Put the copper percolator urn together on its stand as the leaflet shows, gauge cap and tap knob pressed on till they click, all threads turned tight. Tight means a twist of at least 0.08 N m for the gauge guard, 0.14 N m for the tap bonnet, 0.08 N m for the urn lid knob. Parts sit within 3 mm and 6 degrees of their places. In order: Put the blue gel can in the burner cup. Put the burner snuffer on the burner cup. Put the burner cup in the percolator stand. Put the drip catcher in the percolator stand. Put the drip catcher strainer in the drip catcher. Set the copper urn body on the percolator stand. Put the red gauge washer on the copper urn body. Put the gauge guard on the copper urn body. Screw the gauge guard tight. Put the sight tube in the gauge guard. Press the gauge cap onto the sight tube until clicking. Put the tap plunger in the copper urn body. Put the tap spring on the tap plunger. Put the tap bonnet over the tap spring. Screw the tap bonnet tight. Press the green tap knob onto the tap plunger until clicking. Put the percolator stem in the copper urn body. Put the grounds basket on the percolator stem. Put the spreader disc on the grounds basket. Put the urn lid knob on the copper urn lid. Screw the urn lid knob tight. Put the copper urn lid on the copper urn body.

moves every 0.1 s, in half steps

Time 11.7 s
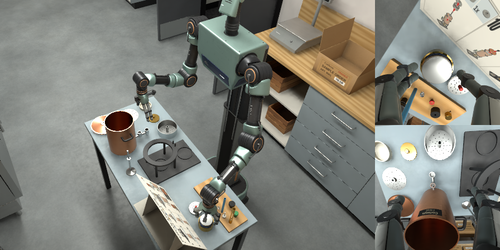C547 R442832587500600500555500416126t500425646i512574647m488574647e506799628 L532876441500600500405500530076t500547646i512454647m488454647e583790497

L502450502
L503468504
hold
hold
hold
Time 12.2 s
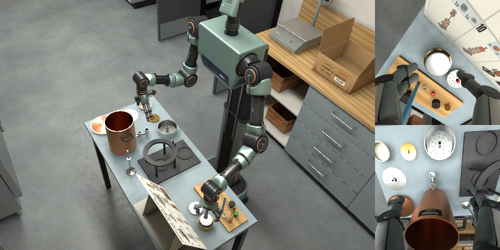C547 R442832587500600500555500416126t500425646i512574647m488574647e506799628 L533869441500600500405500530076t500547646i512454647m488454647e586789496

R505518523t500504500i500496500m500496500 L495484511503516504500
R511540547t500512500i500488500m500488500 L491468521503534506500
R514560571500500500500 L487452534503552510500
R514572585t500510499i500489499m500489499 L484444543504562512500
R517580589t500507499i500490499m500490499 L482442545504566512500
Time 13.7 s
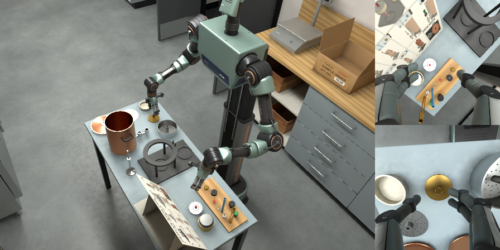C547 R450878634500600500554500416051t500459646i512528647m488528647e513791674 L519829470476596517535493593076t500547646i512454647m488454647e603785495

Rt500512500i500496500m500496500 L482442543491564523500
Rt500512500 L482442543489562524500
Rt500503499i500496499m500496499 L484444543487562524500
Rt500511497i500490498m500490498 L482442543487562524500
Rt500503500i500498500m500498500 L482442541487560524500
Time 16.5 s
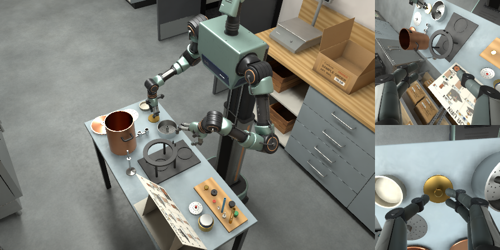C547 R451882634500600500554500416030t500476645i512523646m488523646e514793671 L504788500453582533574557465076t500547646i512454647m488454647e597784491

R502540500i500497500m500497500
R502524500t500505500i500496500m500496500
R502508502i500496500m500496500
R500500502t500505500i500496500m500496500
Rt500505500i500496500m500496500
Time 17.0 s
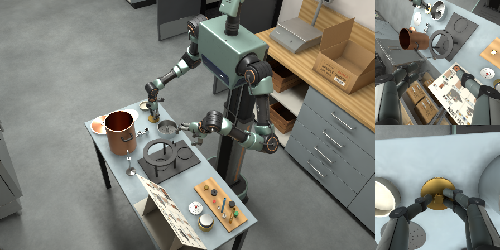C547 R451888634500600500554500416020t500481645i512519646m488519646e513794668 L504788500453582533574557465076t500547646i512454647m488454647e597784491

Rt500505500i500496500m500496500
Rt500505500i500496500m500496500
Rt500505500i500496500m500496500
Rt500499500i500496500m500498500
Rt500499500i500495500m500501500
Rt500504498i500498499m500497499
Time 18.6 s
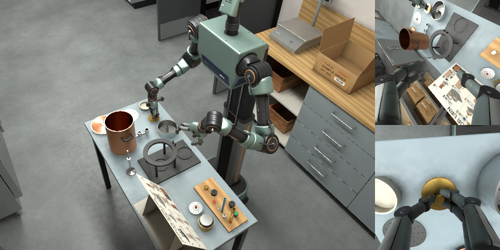C547 R451885634500600500554500416007t500489645i512512646m488513646e514794669 L504788500453582533574557465076t500547646i512454647m488454647e597784491

R502442484t500510496
R499430466m500492497
R499426452t500512495i500491497m500491497
R498426442
R497426438t500511495i500491496
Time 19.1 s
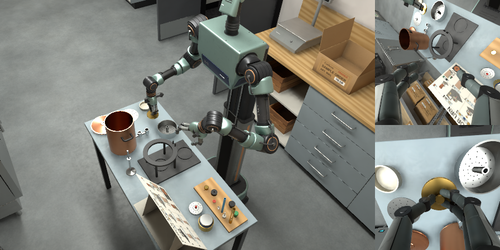C547 R450867622500600500554500416006t500489645i512513646m488513646e514794668 L504788500453582533574557465076t500547646i512454647m488454647e597784491

R499428437
R499428437
R499428436
R499428436
R500430439
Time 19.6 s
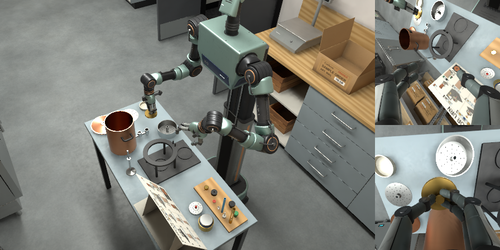C547 R450848605500600500554500416006t500489645i512512646m488513646e514799653 L504788500453582533574557465076t500547646i512454647m488454647e597784491

R499442450
R499458464
R500478484
hold
hold
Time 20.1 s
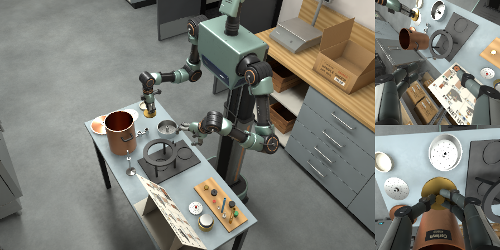C547 R449840598500600500554500416006t500489645i512512646m488513646e513800642 L504788500453582533574557465076t500547646i512454647m488454647e597784491

R502498502
hold
hold
B501503506
B501508515
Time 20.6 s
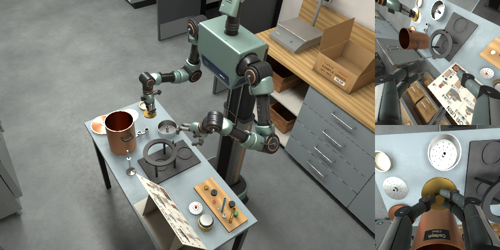C547 R449840596500600500555499416006t500489645i512512646m488513646e513800641 L505788499453582532575557466076t500547646i512454647m488454647e598784491

B502513526
B503518536
B504523546
B504528555
B505531561
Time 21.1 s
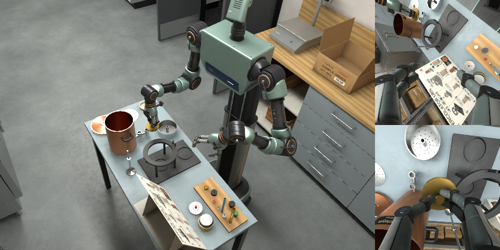C547 R455840571500600500566500425006t500489645i512512646m488513646e511800624 L524788482449582526579557476076t500547646i512454647m488454647e617784487

B505535569
B505537573
B505539577
B505540579
B505541580
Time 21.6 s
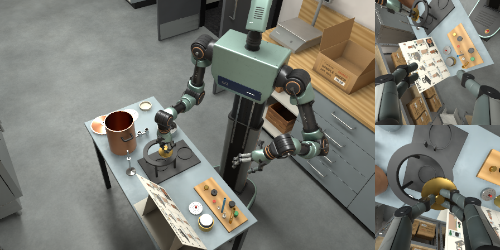C547 R480840519500600500586500448006t500489645i512512646m488513646e516800590 L572788455443582509582557501076t500547646i512454647m488454647e656784488

B505541580
B505539578
B504535571
B504534568
B504530559
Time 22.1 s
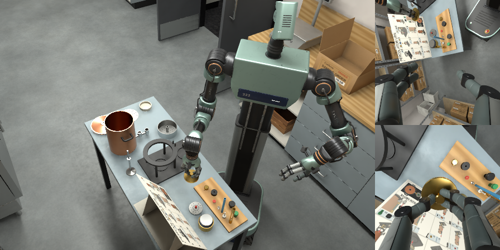C547 R514840481500600500596500473006t500489645i512512646m488513646e530800559 L621788445443582493579557524076t500547646i512454647m488454647e693784500

B504526551
B504522544
B503516534
B502511523
B501506512
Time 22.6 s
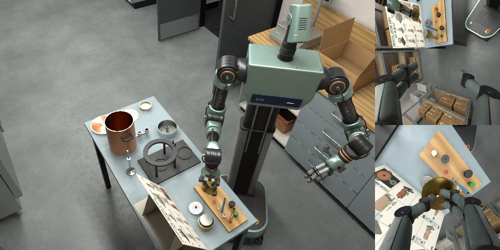C547 R534840466500600500599500486006t500489645i512512646m488513646e541800544 L644788445444582486575557534076t500547646i512454647m488454647e710784510

hold
hold
hold
hold
hold
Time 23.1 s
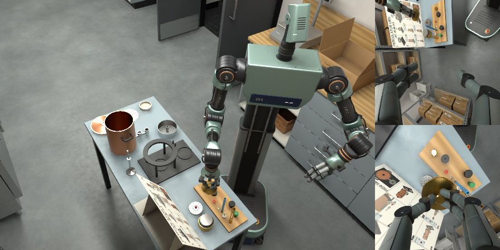C547 R534840467500600500599500487006t500489645i512512646m488513646e541800544 L644788445444582486575557534076t500547646i512454647m488454647e711784510

hold
hold
R498498502
hold
hold
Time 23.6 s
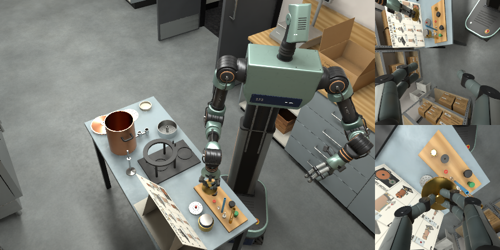C547 R534840466500600500599500487006t500489645i512512646m488513646e541800544 L644788445444582486575557534076t500547646i512454647m488454647e711784510

R498516484
R497534462
R496550444
R494560432
R492564428
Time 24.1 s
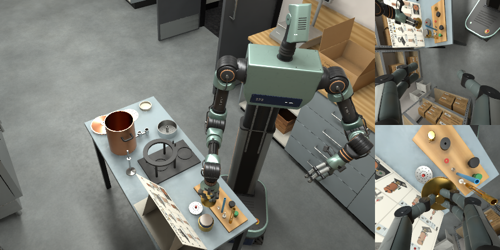C547 R533852453500600501599500487006t500489645i512512646m488513646e542799534 L644788445444582486575557534076t500547646i512454647m488454647e711784510

R492564428
R492562430498498500500t500510496i500490496m500490496
R493560434
R494550446
R496536460
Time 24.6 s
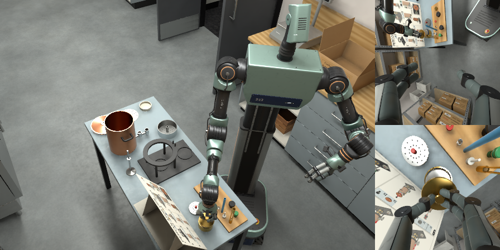C547 R531869436500600501599500487006t500489645i512512646m488512646e542794514 L644788445444582486575557534076t500547646i512454647m488454647e711784510

R497518478
hold
hold
R501498504
R501500506
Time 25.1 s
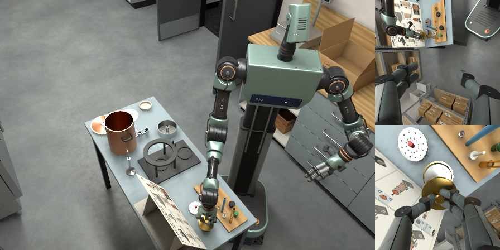C547 R531870434500600500599500487006t500489645i512512646m488512646e542793511 L644788445444582486575557534076t500547646i512454647m488454647e711784510

R501506524
R504512544498500500500
R504518544
R502518528
R500520512
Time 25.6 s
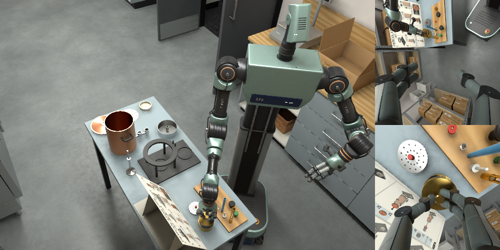C547 R532874442500600499599500487006t500489645i512512646m488512646e543796519 L644788445444582486575557534076t500547646i512454647m488454647e711784510

R499520504
hold
hold
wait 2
R500502502t500505498i500495498m500495498
Rt500500499i500499500m500499500
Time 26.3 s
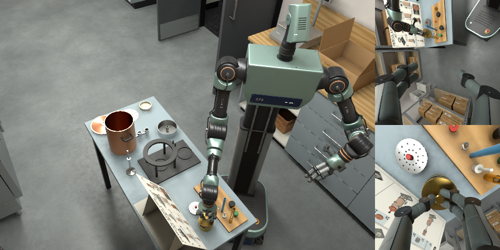C547 R532876442500600499599500487007t500489645i512513646m488513646e543796518 L644788445444582486575557534076t500547646i512454647m488454647e711784510

Rt500498500i500502500m500502500
Rt500497500i500503500m500503500
Rt500496500i500504500m500504500
Rt500490500i500509500m500509500
Rt500488501i500511501m500511501
Rt500488501i500511501m500511501
Rt500491501i500509501m500509501
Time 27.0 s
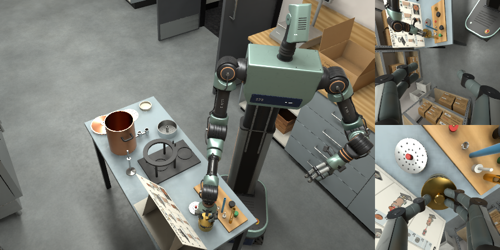C547 R532876442500600499599500487027t500478645i512522646m488522646e543796518 L644788445444582486575557534076t500547646i512454647m488454647e711784510

Rt500494501
Rt500501500i500501500m500500499
Rt500508498i500494499m500494499
Rt500513497i500490498m500489498
Rt500513496i500489498m500489498
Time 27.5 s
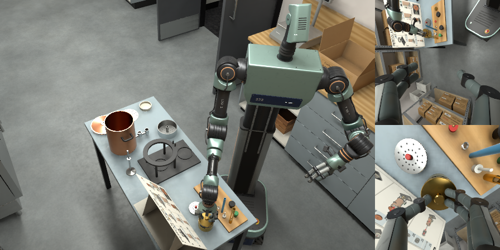C547 R532877442500600499599500487020t500483643i512520645m488519645e543796518 L644788445444582486575557534076t500547646i512454647m488454647e711784510

R498486502t500509497i500491498m500492498
R498462502t500493503i500504502m500505502
R498448502t500490504
R498446502t500489504i500507503m500508503
R500460502t500495501i500503501m500503501
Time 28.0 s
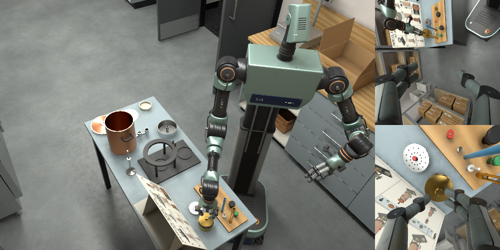C547 R532866442500600499599500487028t500477646i512522647m488522647e543797521 L644788445444582486575557534076t500547646i512454647m488454647e711784510

R500480502t500499500
hold
Ri500499500
hold
R500508500504500499500t500492500i500508500m500508500
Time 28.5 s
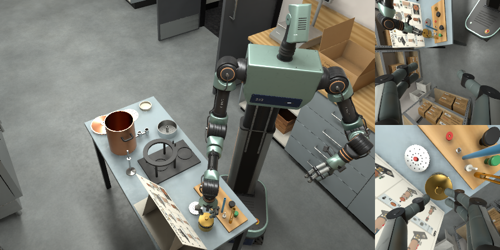C547 R532866442500600500599500487028t500477646i512522647m488522647e543797521 L644788445444582486575557534076t500547646i512454647m488454647e711784510

R502528498510500499500t500484500i500517500m500516500
R502542498514500498500t500476500i500524500m500523500
R502546498514500498500t500474500i500526500m500526500
R502532500510500499500i500519499m500519499
R502514502
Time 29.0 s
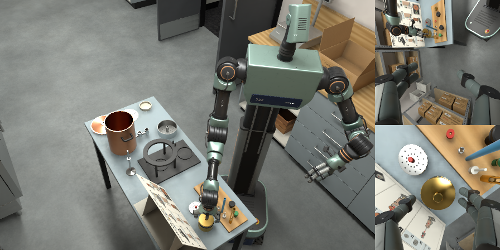C547 R532875441501599511599500487088t500446646i512552647m488552647e542793511 L644788445444582486575557534076t500547646i512454647m488454647e711784510

hold
hold
hold
hold
R498520500
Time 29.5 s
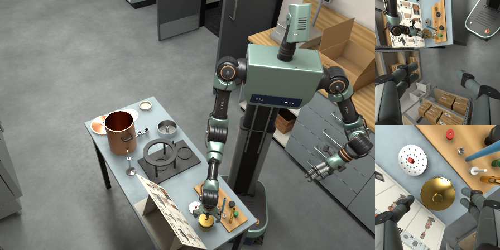C547 R532876441501599510599500487093t500445646i512554646m488554646e542793511 L644788445444582486575557534076t500547646i512454647m488454647e711784510

R498540500t500503500i500497500m500497500
R498544502t500506500i500496500m500496500
R500538502500500500500t500504500
R500524502t500503500i500495500m500494500
R500508502i500495500m500494500
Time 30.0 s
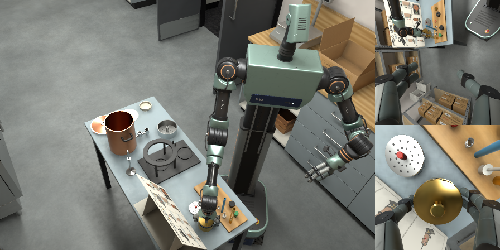C547 R532886441502599511599500487084t500449646i512550646m488550646e542789505 L644788445444582486575557534076t500547646i512454647m488454647e711784510

Rt500502500i500495500
Rt500502500i500495500m500495500
Rt500503500i500495500m500495500
Rt500503500i500499500m500499500
Rt500504500
Rt500499500i500499500m500499500
Rt500505500i500494500m500494500
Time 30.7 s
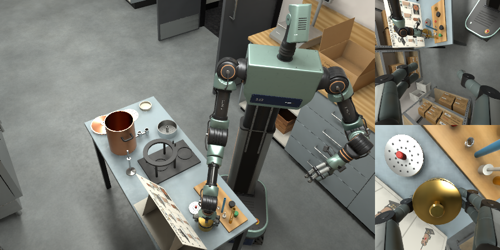C547 R532886441501599511599500487075t500453646i512545646m488544646e542789504 L644788445444582486575557534076t500547646i512454647m488454647e711784510

Rt500512499i500488499m500488499
Rt500517498i500485499m500485499
hold
Rt500518498i500485499m500485499
hold
hold
R496496503
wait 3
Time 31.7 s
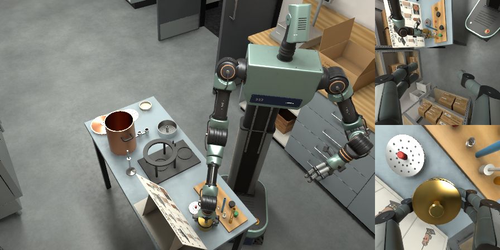C547 R532886441502599511599500487072t500454645i512543646m488543646e542790505 L644788445444582486575557534076t500547646i512454647m488454647e711784510

R500476502
R499454504
R493436509
R486424518
R479414523
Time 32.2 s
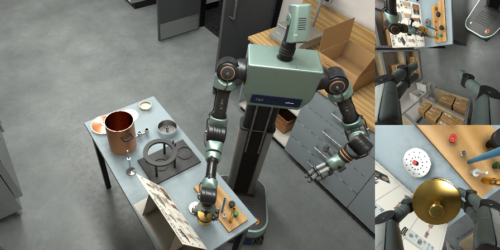C547 R530871444501599510599500487072t500454645i512543646m488543647e541794513 L644788445444582486575557534076t500547646i512454647m488454647e711784510

R473412526
R471412526502502500500
R471412526
R474414528
R474418528
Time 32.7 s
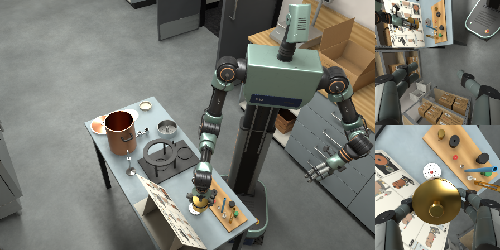C547 R523849451502599511599500486072t500454645i512543646m488543647e534796523 L644788445444582486575557534076t500547646i512454647m488454647e711784510

R477430523
R482448519
R491470511
hold
hold
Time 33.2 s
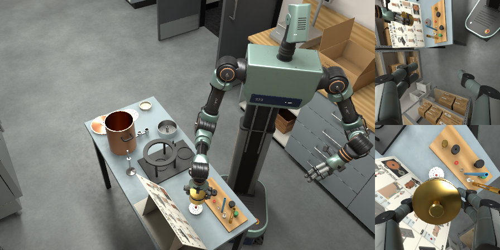C547 R520840454502599511599500486072t500454645i512543646m488543647e529796525 L644788445444582486575557534076t500547646i512454647m488454647e711784510

hold
hold
hold
hold
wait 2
B498498497
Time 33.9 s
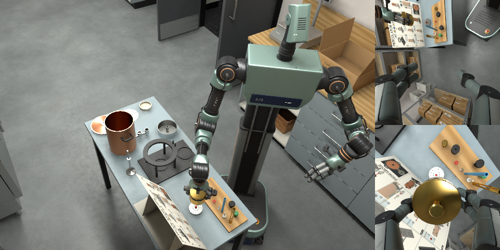C547 R520840454502599511599500486072t500454645i512543646m488543647e529795525 L644788445444582486575557534076t500547646i512454647m488454647e711784510

B490491487
B479481473
R493496511 B469472460
B461466450
B455462443
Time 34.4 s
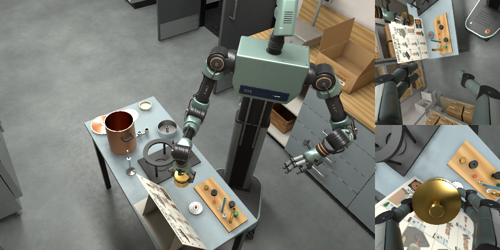C547 R496840483503599511596500473072t500454645i512543646m488543647e517796549 L618788458443582493579557523076t500547646i512454647m488454647e696784513

B455461442
B456462443
B461466449
B468472457
B478480470
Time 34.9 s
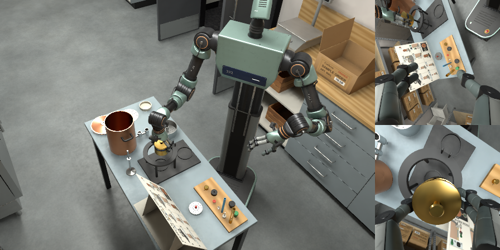C547 R470840531505599510590499455072t500454645i512543647m488543647e503795592 L585788483443582504582557508076t500547646i512454647m488454647e671784522

B488489483
R505496493
hold
hold
hold
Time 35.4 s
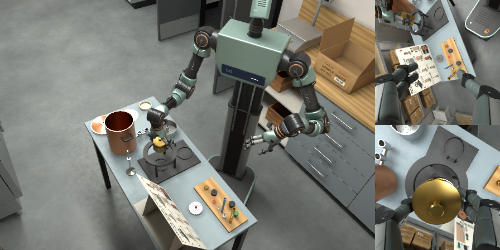C547 R469840533505599510589500454072t500454645i512543647m488543647e502795598 L583789483443582506582557507076t500547646i512454647m488454647e668784523

hold
hold
hold
hold
hold
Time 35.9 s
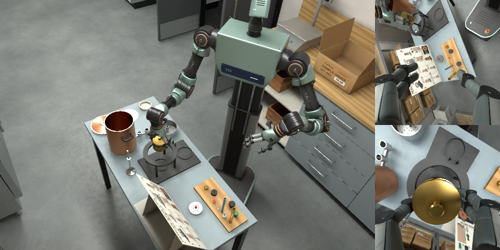C547 R469840535505599510589500454072t500454645i512543647m488543647e502795599 L582788485443582505582557507076t500547646i512454647m488454647e668784523

R502512498
R502528498
R502534502
R501530504
R501518504
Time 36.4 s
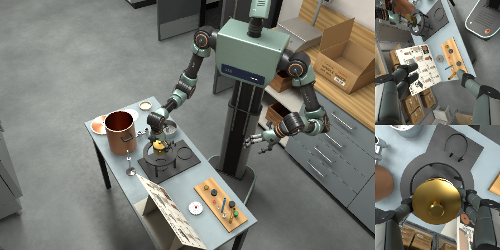C547 R469848534506599510589500454072t500454645i512543647m488543647e503796598 L583788485443582505582557507076t500547646i512454647m488454647e668784523

hold
hold
hold
hold
R503520504
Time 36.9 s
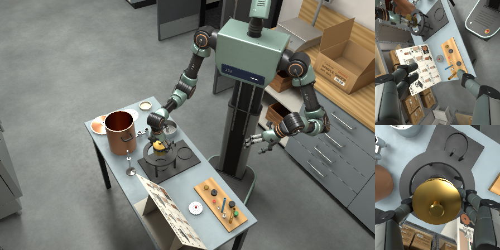C547 R469849534505599510589500454072t500454645i512543646m488543647e503796598 L583788485443582505582557507076t500547646i512454647m488454647e668784523

R503546508
R505558509
R503556506
R503552504
R501546504498498502500
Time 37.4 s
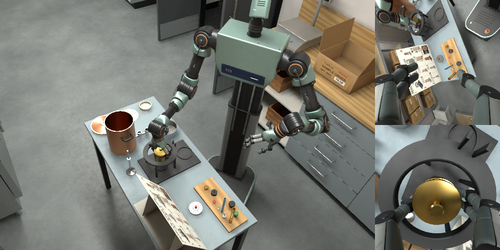C547 R469865535505599510589500454072t500454645i512543647m488543647e505797598 L583788485443582505582557507076t500547646i512454647m488454647e668784523

R500542502
R502542502
R502542502
R500534502
R500518502
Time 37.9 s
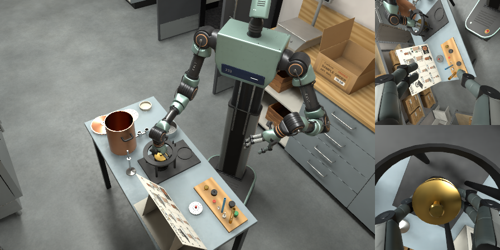C547 R469877535505599510589500455072t500454645i512543647m488543647e506796595 L583788485443582505582557507076t500547646i512454647m488454647e668784523

hold
R500496502 L503498504
hold
R500498502
R498510498500502498500
